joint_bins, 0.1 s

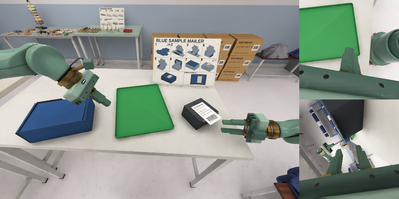R joints 69 70 -84 87 -32 71 -28, 486 -267 880, 12 96 -23, -27 -19 -94, 32. L joints 128 68 -116 119 -78 64 -70, 461 207 984, 11 -57 -82, -99 0 -13, 0. Torso joints 251. Base. Head 7 44. Camera 185 10 1289, 71 9 -69, 13 -99 0

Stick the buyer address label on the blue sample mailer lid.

128 127 128 127 128 129 128 60 128 128 128 128 128 128 128 1 128 128 128 128 128 128
